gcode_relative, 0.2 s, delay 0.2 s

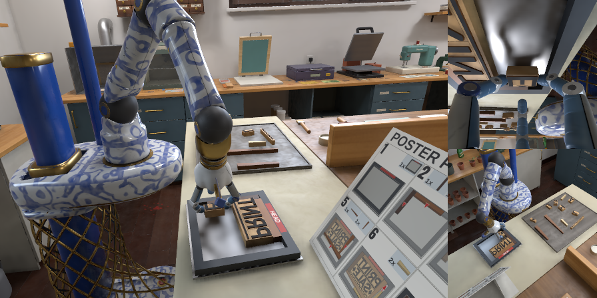R 320 -256 49, -3 37 -93, -90 39 19, 53, tips 0 -36 146, 31 18 147, -28 16 146. Base. Camera 298 -879 452, 8 92 -39, 99 -11 -4

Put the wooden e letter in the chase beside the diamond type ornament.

G91 G1 X-0.5 Y1.0 Z-1.9 A0.0 B0.0 C0.0 S52.8
M100 (thumb) 0.0 -2.6 0.6
M100 (index) 3.7 2.7 1.1
